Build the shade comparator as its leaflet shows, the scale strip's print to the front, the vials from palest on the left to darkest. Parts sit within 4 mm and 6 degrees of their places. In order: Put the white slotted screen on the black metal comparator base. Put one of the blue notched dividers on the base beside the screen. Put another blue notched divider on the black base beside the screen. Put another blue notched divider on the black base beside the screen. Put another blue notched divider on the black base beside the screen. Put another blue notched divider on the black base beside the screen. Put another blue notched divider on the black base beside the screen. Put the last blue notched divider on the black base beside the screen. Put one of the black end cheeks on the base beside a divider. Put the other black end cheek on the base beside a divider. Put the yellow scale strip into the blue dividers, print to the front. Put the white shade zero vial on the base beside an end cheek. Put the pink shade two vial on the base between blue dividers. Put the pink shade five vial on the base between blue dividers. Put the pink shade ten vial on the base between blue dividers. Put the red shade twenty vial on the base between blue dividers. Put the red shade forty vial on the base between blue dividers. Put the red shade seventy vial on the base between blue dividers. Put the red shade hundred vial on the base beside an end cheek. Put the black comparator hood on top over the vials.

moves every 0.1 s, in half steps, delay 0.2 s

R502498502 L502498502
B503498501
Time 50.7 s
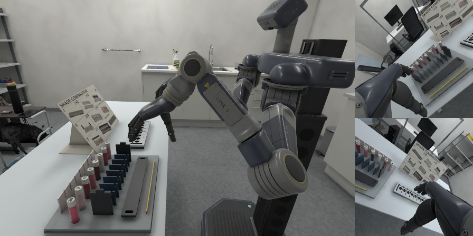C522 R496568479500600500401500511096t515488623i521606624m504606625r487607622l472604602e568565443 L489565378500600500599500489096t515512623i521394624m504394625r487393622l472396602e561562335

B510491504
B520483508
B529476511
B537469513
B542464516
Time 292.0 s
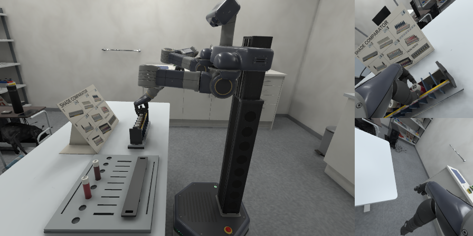C522 R511568660500600500422500563096t515488623i521606624m504606625r487607622l472604602e489521587 L452606523500600501600500503008t515470624i515438625m506455563r490458556l478458551e477533447

L502504498
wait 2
Lt500493498i501508498r500499500
Lt500498499i500503499
Lt500501500i500499500r500501500
Lt500502500i500498500r500501500
Lt500503500i500496500
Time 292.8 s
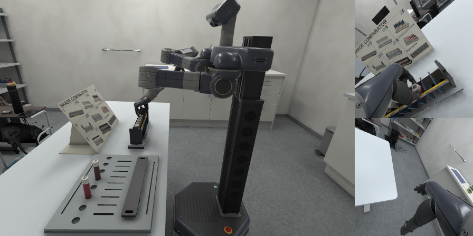C522 R511568660500600500422500563096t515488623i521606624m504606625r487607622l472604602e489521587 L452607523499600501600501503010t515471624i515437625m506455563r490458556l478458551e477534448

Lt500504500i500496500
Lt500509500i500489500m500502504r500500503l500502504
Lm500501506r500501504l500501503
Lm500500506r500501507l501502506
Lm500500506l501501504
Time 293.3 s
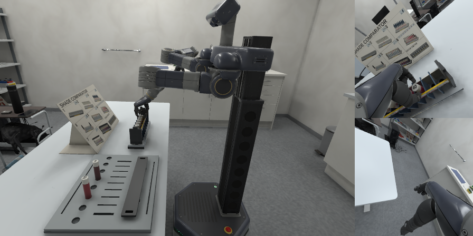C522 R511568660500600500422500563096t515488623i521606624m504606625r487607622l472604602e489521587 L452607523500600501600500503023t515479624i515427625m506456566r490459559l478460554e477534448

Lm500501505r500500504l500500503
Lm500501504r500500502l500500502
L500496498r500500502
L502484498e500488498
L502470494m500500501l501500501e500480494
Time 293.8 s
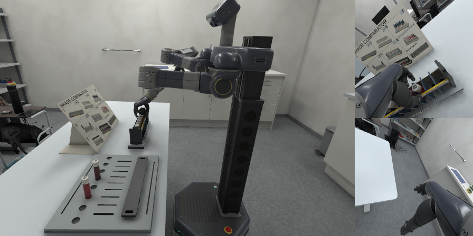C522 R511568660500600500422500563096t515488623i521606624m504606625r487607622l472604602e489521587 L452607523500600501600500503026t515482624i515425625m506457574r490460565l478461558e477534448

L500464484e500478488
L499468472e499482470
L493472450e499482450
L490480430e502482432
L486486414e506482418
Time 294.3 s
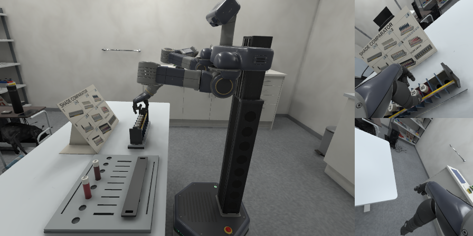C522 R511568660500600500422500563096t515488623i521606624m504606625r487607622l472604602e489521587 L451599517499600501600501503026t515482624i515425625m506457574r490460566l479461559e477528440

L485486404e514478410
L485488398e520484409
L485490398e529484405
L485492400e534484411
L485494398e540492415
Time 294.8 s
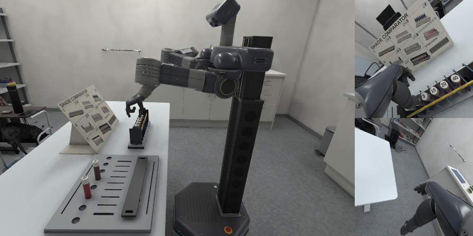C522 R511568660500600500422500563096t515488623i521606624m504606625r487607622l472604602e489521587 L446595491499600501600501503026t515482624i515425625m506457574r490460566l479461559e482522415

L485494398e546492419
L485496398e552490423
L485496398e556490429
L485496400e558494436
L485496400e560512438
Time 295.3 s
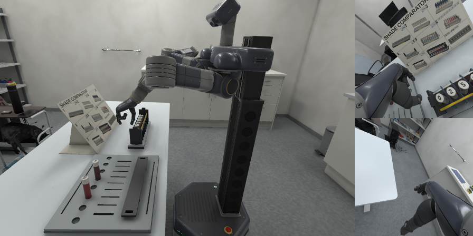C522 R511568660500600500422500563096t515488623i521606624m504606625r487607622l472604602e489521587 L442594463499600501600501503026t515482624i515425625m506457574r490460566l479461559e496519392

L483496397e564526438
L485498396
L485500398498500500500
L485500400e551498469
L485502400e549498473
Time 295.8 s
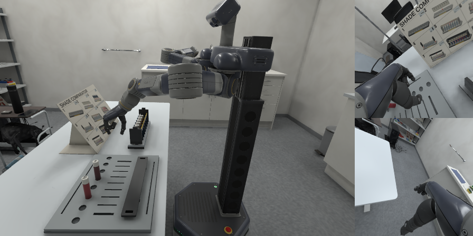C522 R511568659500600500422500563096t515488623i521606624m504606625r487607622l472604602e489521587 L437594434500600500600500503026t515482624i515425625m506457574r490460566l479461559e514523376

L485502398e545504477
L485504398e539512481
L485508398500500500500e532514485
L485510400
L485512404
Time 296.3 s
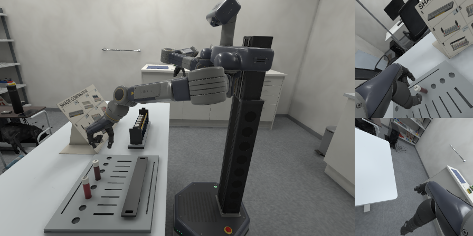C522 R511568659500600500422500563096t515488623i521606624m504606625r487607622l472604602e489521587 L432595406500600500600500503026t515482624i515425625m506457574r490460566l479461559e526524370

L486516410
L488520424e504528496
L492524442
L495522464
L500520482
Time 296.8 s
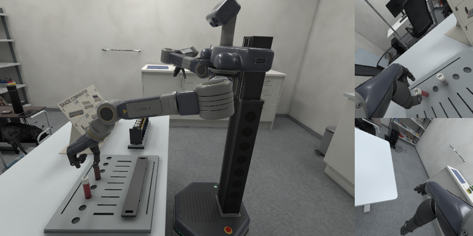C522 R511568659500600500422500563096t515488623i521606624m504606625r487607622l472604602e489521587 L428601383500600501600500502026t515482624i515425625m506457574r490460566l479461559e530532368

L502512494
hold
hold
L502498500
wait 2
L500498502
hold
L502498500
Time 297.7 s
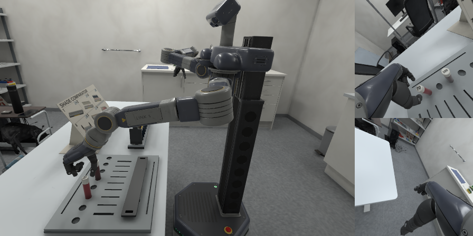C522 R511568659500600500422500563096t515488623i521606624m504606625r487607622l472604602e489521587 L428604381500600500600500503026t515482624i515425625m506457574r490460566l479461559e530535368

hold
hold
L502512500t500495500i500505500
L502524500
L502524500i500505500
L502518500t500496500i500505500
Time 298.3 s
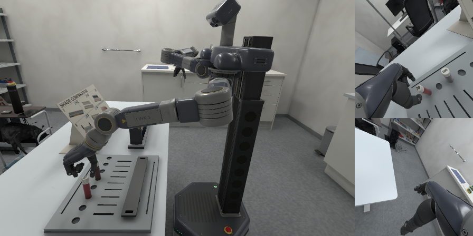C522 R511568659500600500422500563096t515488623i521606624m504606625r487607622l472604602e489521587 L428606381500600500600500503021t515478624i515428625m506457574r490460566l479461559e530537368

L502510500i500505500
Lt500497500i500505500
Lt500496500i500505500
Lt500496500i500505500
Lt500496500i500505500
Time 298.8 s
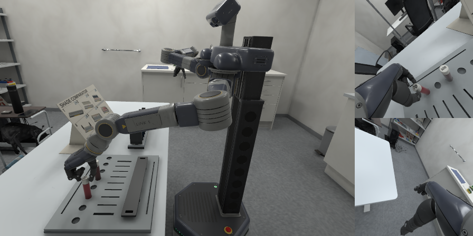C522 R511568659500600500422500563096t515488623i521606624m504606625r487607622l472604602e489521587 L428609381500600500600500503012t515474624i516435626m506457574r490460566l479461559e529538368

Lt500499500
Lt500496499i500504498m500500499
Lt500492498i501508497m500500497r500500497l500500498
L502500500t501489497i502509497
Lm500500497r500500497l501500497
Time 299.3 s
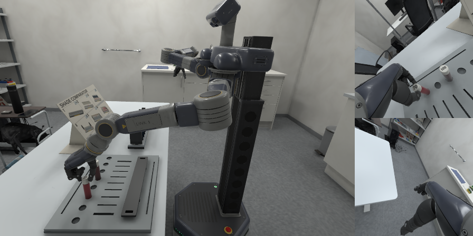C522 R511568659500600500422500563096t515488623i521606624m504606625r487607622l472604602e489521587 L428609381500600500600500503009t515472624i515438625m507457573r490460565l479461559e529538368

Li501509498m500500497r500500497
Li501510497m500500497l501499498
L502496500t501491498m500500497r500500497l500500498
L502484500e500486500
L502468500m500500497r500499497l500500498e500478498
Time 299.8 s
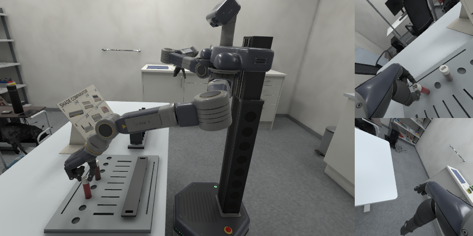C522 R511568659500600500422500563096t515488623i521606624m504606625r487607622l472604602e489521587 L428609381500600500600500503008t515471624i516439625m507456569r490460561l479460555e529538368

L504448504e500470500
L504432514m500500497r500499497l500499498e504462500
L507422532e504452502
L511420552m500499498r500499498l500499498e500446506
L512428572e494446510
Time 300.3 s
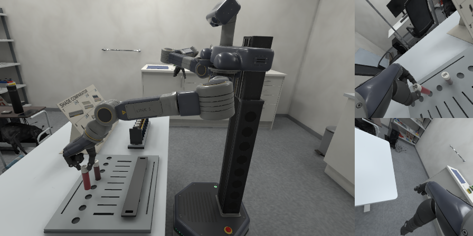C522 R511568659500600500422500563096t515488623i521606624m504606625r487607622l472604602e489521587 L429594385500600500600500503008t515471624i516439625m507456565r490459557l479460552e531528368

L514440586e488466510
L516452592e484500506
L517462595e476508507
L517470599e466508511
L517474601e456514515
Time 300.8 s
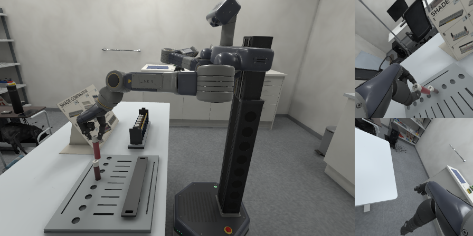C522 R511568659500600500422500563096t515488623i521606624m504606625r487607622l472604602e489521587 L432578408500600500600500503009t515471624i516439625m507455564r490458556l478459551e528522370

L519480603e447526519
L519484603
L517488603
L517490603e437482542
L519494605e437478548
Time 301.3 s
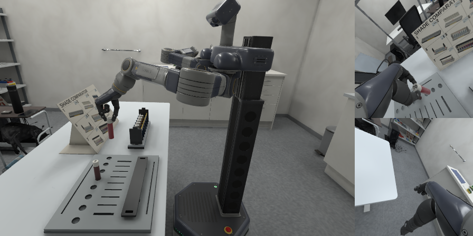C522 R511568659500600500422500563096t515488623i521606624m504606625r487607622l472604602e489521587 L437573437500600500600500503009t515471624i516439625m507455564r490458556l478459551e514524376

L519494603e434484556
L519496603502500498500e436484562
L519498603
L519500603
L519502603e442496586
